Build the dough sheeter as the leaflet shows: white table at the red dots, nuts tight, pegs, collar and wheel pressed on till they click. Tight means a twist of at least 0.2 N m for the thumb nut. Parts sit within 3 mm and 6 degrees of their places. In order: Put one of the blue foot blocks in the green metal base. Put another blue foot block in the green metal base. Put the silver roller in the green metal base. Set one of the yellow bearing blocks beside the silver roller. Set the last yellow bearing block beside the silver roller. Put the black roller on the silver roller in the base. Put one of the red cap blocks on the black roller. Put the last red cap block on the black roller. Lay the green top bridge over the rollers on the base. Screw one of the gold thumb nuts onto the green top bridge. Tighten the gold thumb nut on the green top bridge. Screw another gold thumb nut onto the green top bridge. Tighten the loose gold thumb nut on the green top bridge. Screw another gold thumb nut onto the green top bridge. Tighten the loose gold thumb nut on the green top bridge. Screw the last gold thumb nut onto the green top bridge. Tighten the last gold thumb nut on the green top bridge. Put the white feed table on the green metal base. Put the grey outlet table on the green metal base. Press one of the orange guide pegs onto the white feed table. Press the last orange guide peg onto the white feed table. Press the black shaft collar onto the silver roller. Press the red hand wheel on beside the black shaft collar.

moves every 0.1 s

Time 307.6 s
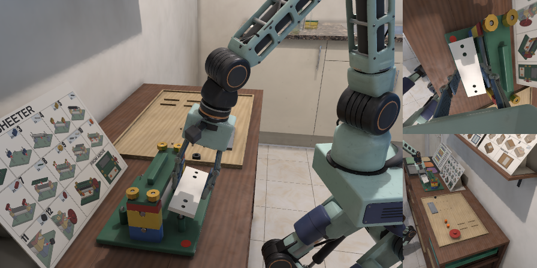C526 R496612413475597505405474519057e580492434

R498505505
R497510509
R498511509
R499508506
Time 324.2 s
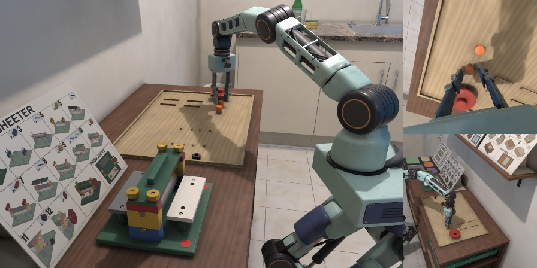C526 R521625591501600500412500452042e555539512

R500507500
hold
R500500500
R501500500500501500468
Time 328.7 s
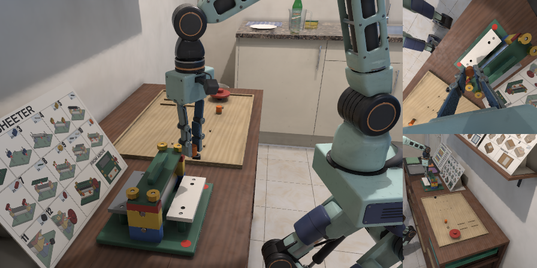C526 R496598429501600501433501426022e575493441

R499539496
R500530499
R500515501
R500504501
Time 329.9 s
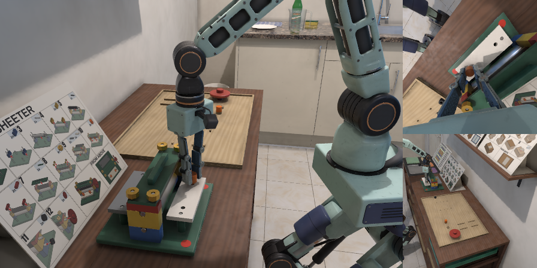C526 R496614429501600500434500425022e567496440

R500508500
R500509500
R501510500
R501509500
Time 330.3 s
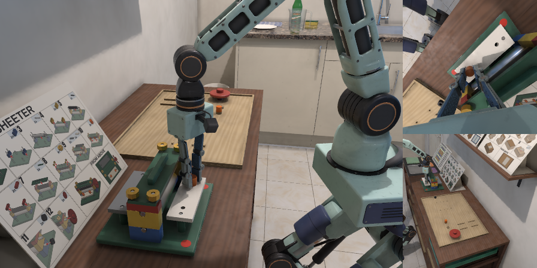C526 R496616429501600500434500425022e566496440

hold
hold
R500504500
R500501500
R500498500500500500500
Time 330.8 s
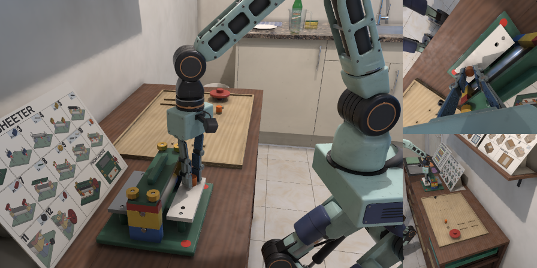C526 R496616429501600500434501425022e566496440

R501496500
R501496500
hold
hold
R500502501
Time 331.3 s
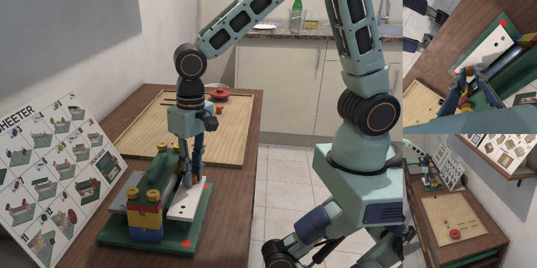C526 R496615429501600500434501425022e567496440

R500504501500500500514
hold
R500501500
hold
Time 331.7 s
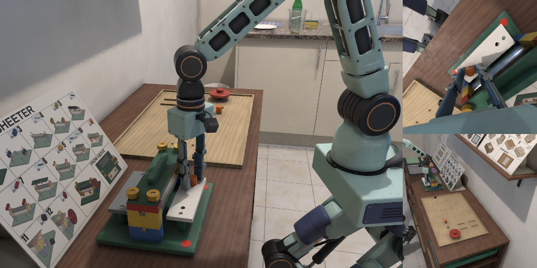C526 R496616429501600500434500425036e567496440

hold
hold
R500484500
R500467502
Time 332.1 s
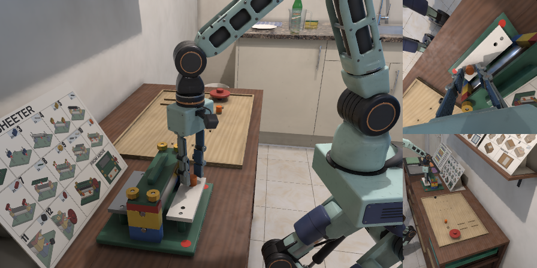C526 R496612429501600500434500425036e568496440

R502456510
R503456520
R505463533
R507474544500500499506
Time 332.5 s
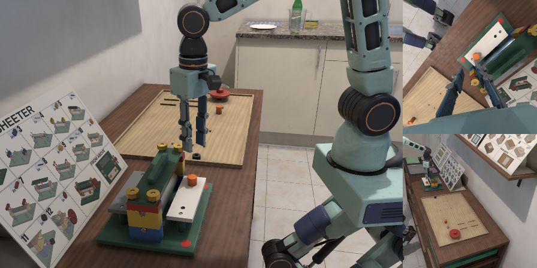C526 R497595440500600500434500425036e578492443

R508487551
R509497554
R509503555
R509506555
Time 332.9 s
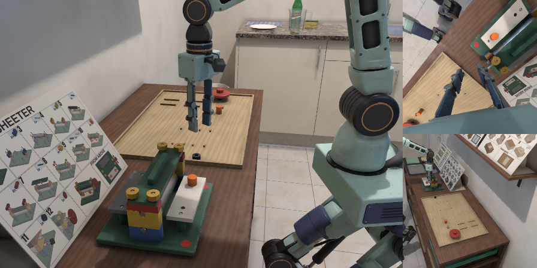C526 R501593463501600499434500425042e581491447

R508508555
R508508554
R509507555
R509507555
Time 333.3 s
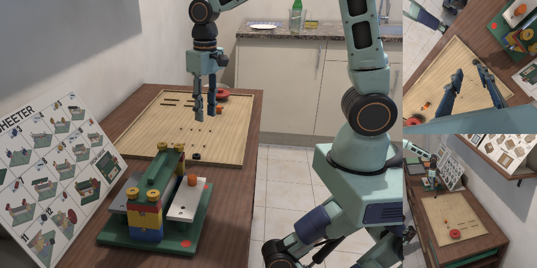C526 R504597487501600499434500425042e577492452

R508507553
R509508554
R509508555
R509507554
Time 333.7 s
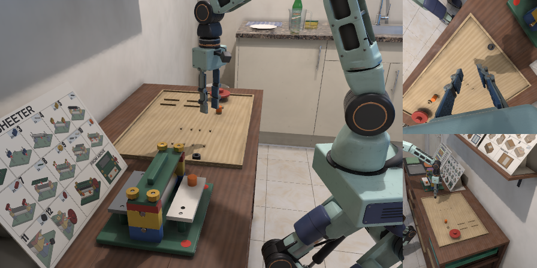C526 R507599507501600499434500425042e571495459

R508507554
R509507555
R509508555
R509507554502501501500
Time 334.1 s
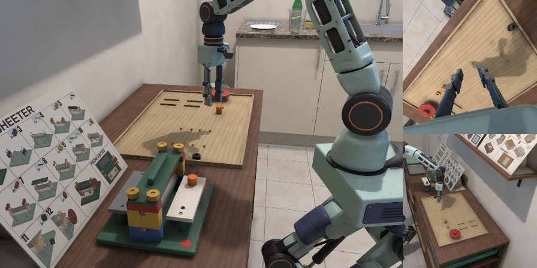C526 R511603534501600499434500425042e564501470

R508507553
R509507554501500500500
R509508555
R508508553
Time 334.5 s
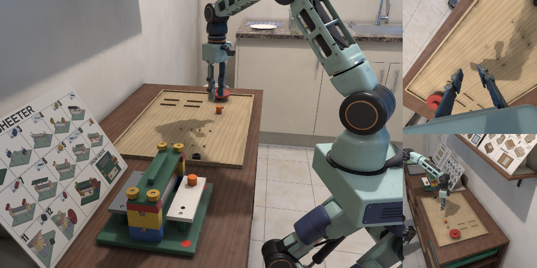C526 R515606557501600499434500425042e558510484

R508509553
R508511548
R505515533
R503517519
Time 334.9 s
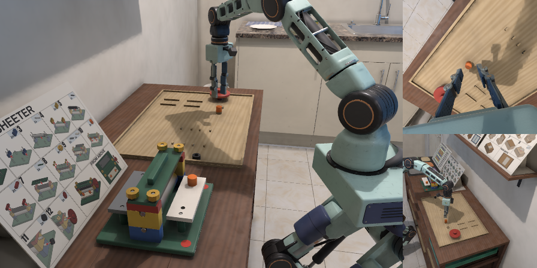C526 R518612575501600499434500425042e556521498

R500512507
hold
hold
hold
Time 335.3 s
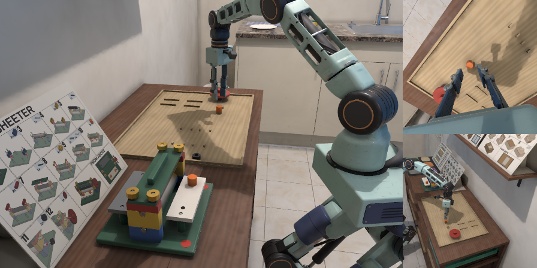C526 R518614576501600500434500425042e556523500

R501510500501500500500
R501521500
R501526499
R500524500
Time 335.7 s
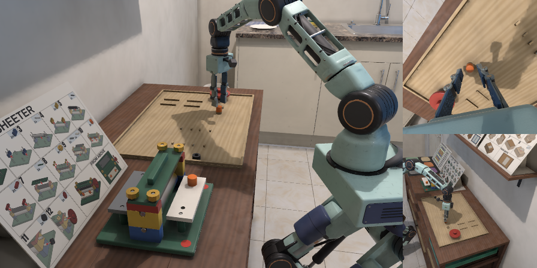C526 R518622576501600500434501425042e555524500

R500520500
R500515500
R500507500
hold
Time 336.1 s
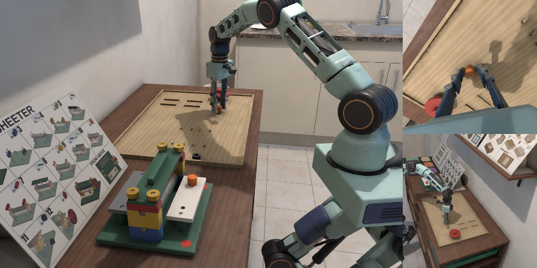C526 R518627576501600500434501425042e554526501

hold
R501500500500500500468
hold
hold
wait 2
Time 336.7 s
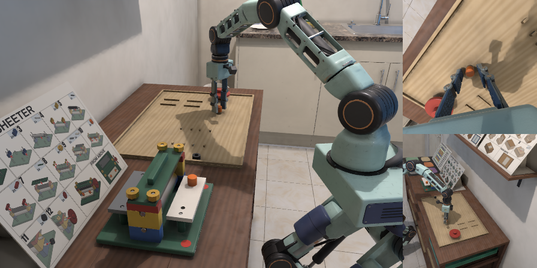C526 R518627576500600500434501425042e554526501

hold
hold
hold
hold
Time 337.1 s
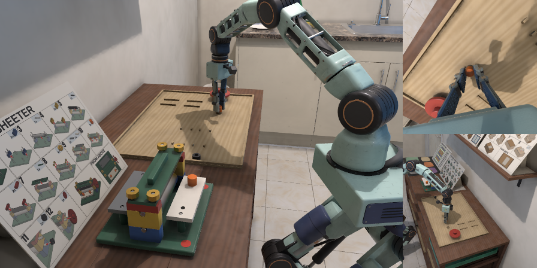C526 R518627576501600500434501425023e554526501

hold
hold
hold
R500493500
R499485499
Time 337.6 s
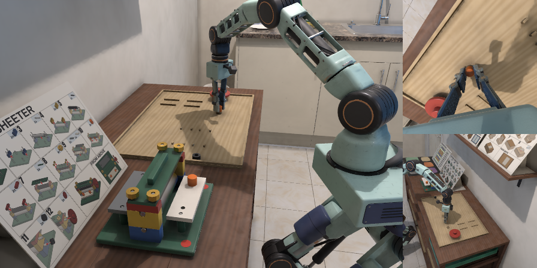C526 R518626576501600500434501425022e554526501

R499475495
R498469488
R496471472500500500500
R492476457
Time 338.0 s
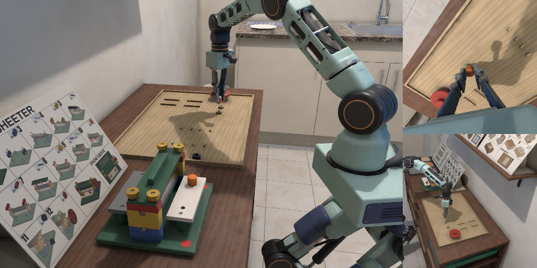C526 R517615570500600501434501425022e556518495

R490483447
R491489445
R491492445
R491491444
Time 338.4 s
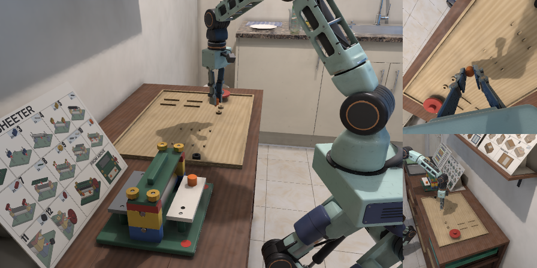C526 R513609546500600502434501425022e560506478

R491491446
R490491445
R490492445
R490492445
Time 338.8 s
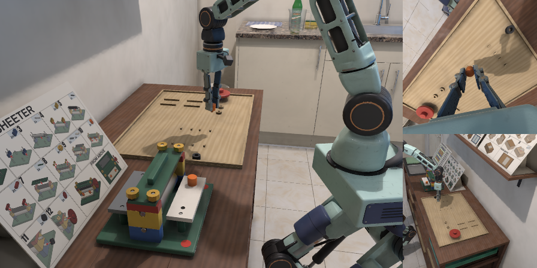C526 R510605523500600502434501425022e566498465

R491492445
R491491445498500500500
R490492446
R490492445
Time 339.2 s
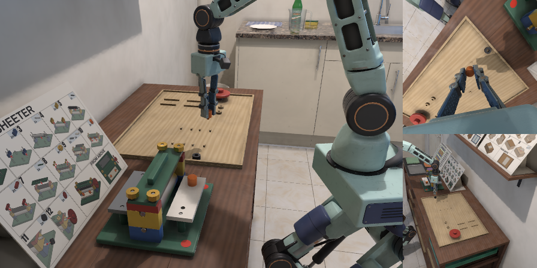C526 R506601499500600501434501425022e573494456

R491492444
R491491445
R491491445
R490492446
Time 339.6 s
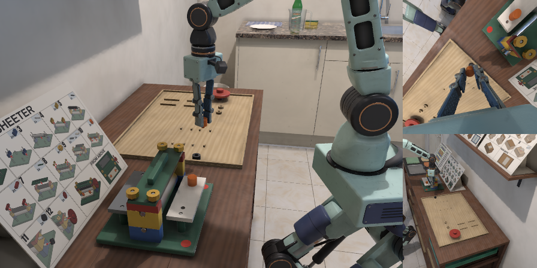C526 R502598475500600501434501425022e578492450

R490492445
R490492445
R491491445
R491491445
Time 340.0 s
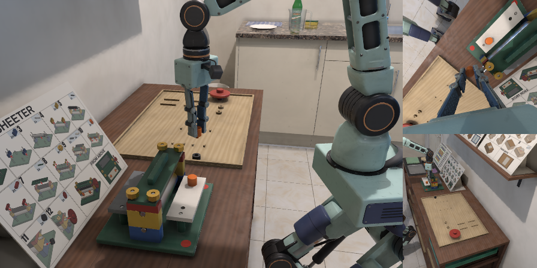C526 R499595454500600501434501425022e579492445

R491492445
R490493445
R491495445
R491497444498500500500
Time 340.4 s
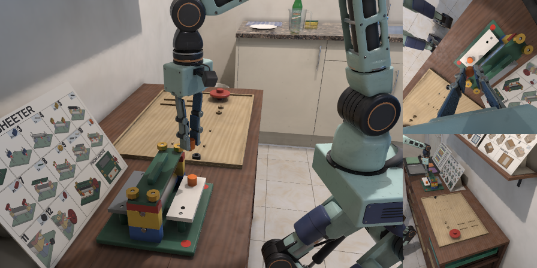C526 R494591427501600501434501425022e576493440

R491505446
R491515450
R494531465
R497542482
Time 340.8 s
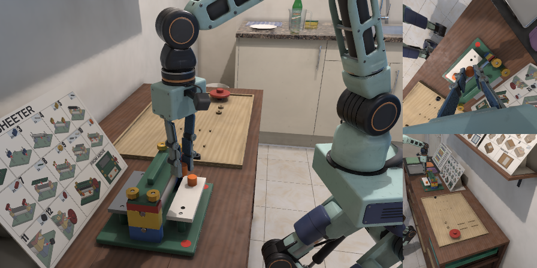C526 R491597407501600501434501425022e568496434

R499541495
R500531500
R500516501
hold
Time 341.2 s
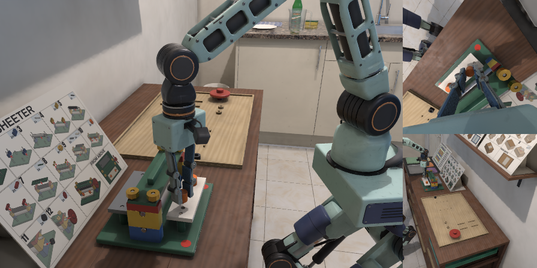C526 R491611406501600500434501425022e563499432

hold
hold
R501505501
R502509500501500500500
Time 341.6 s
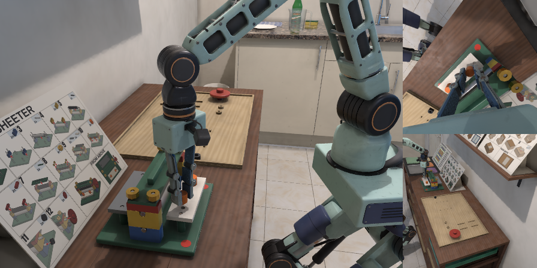C526 R491612406501600500434500425022e563499432

R502510500
R501507500
R500507501
R500508501
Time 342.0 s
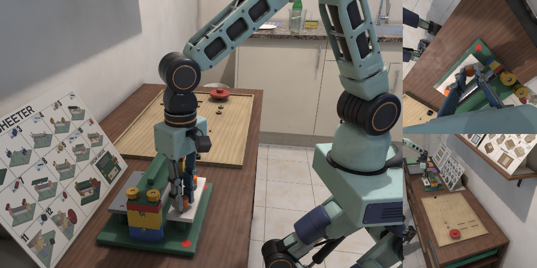C526 R491615406500600500434500425022e562499431

R500509501
R500511501
hold
hold
R500504501
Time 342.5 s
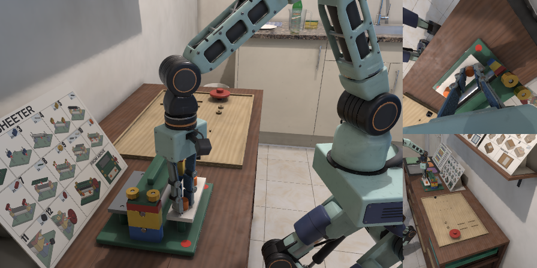C526 R491616406500600500434500425022e561500431

R500501501
R500498501
R500496501
hold
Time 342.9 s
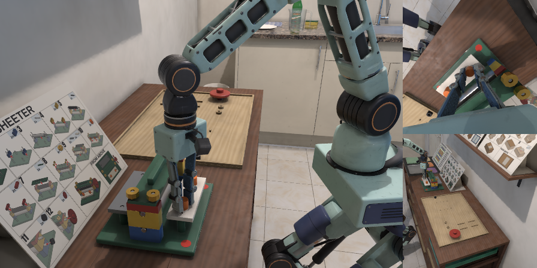C526 R491616406501600500434501425022e561500431

R500498500
R500499500
hold
hold
R500502500
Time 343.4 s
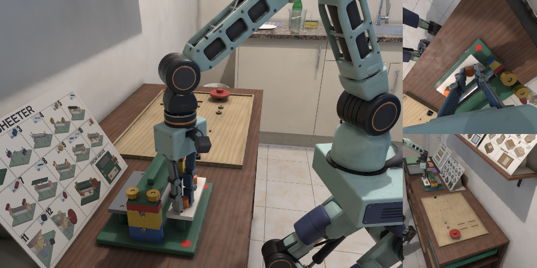C526 R491615406500600500434501425022e562500431

R500504500
R500506500
R500506500
R500508501
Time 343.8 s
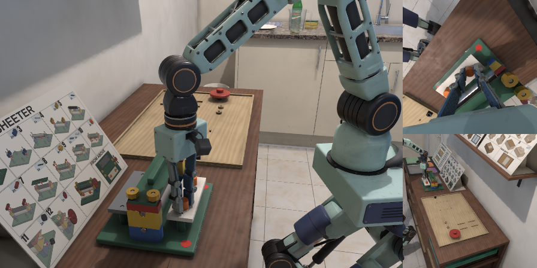C526 R491616406500600500434501425022e561500431

R500510501
hold
hold
R500507500
R500503500
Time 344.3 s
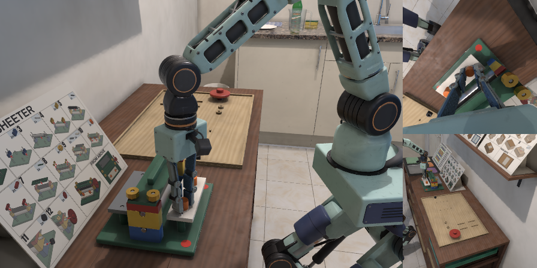C526 R491616406500600501434501425022e561500431

R500499500
R500496501
hold
hold
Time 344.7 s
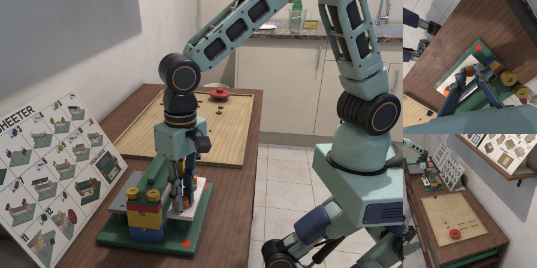C526 R491615406500600500434500425022e562500431

R500499500
hold
R500500500
R500503500
R500505500
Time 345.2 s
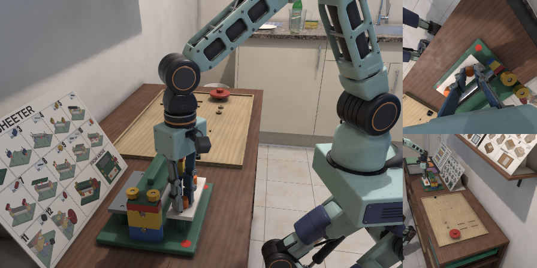C526 R491615406501600500434501425022e561500431

R500507500
R500507500
R500510500
R500513501
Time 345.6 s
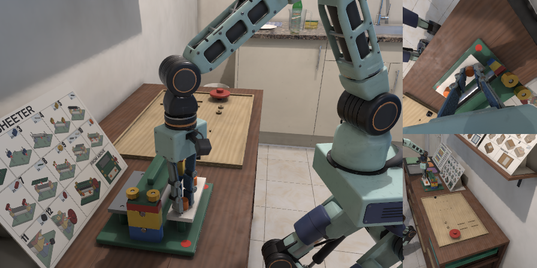C526 R491616406500600501434500425022e561500431

hold
hold
R500509500
R500504500
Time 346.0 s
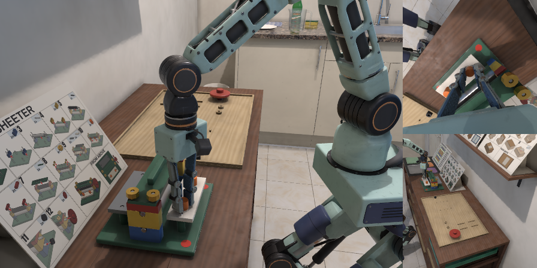C526 R491616406500600500434500425022e561500431

R500500500
R500496501
hold
R500497500
